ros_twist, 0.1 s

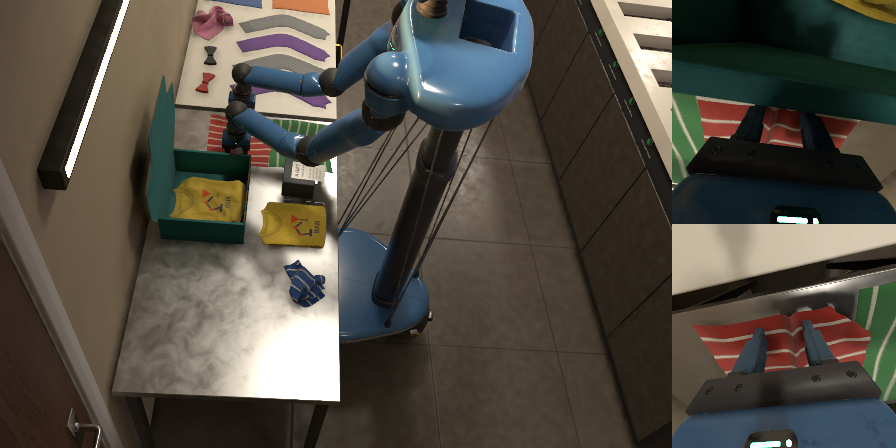R 593 -195 13, 0 -1 -100, -97 -23 0, 51. L 547 -3 13, 0 0 -100, 97 23 0, 49. Base. Camera 53 1448 1653, 4 -62 -79, -96 -23 13

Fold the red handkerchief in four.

right_twist: {linear: {x: 0.000, y: -0.001, z: 0.000}, angular: {x: 0.07, y: 0.00, z: -0.01}}
right_gripper: {position: 0.048}
left_twist: {linear: {x: 0.000, y: 0.005, z: 0.000}, angular: {x: 0.00, y: 0.00, z: 0.00}}
left_gripper: {position: 0.046}
cmd_vel: {linear: {x: 0.000, y: 0.000}, angular: {z: 0.00}}
